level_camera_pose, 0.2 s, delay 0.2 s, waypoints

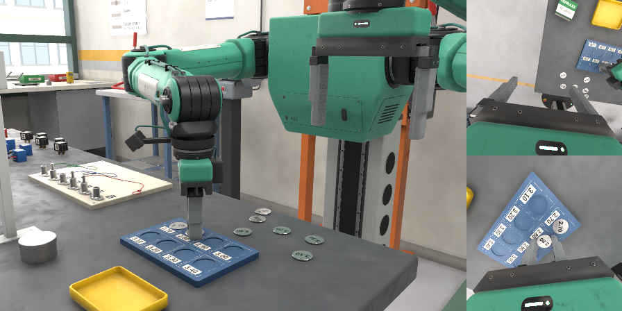R -61 276 646, 0 100 1, -16 -1 99, 30. L 152 75 484, 0 100 0, -73 0 68, 110. Camera 298, 0 23 97, 100 -1 0
R485569411500600501484499599030 L538519371500600500427500568110

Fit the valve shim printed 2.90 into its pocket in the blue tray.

R485569411500600501483499599034
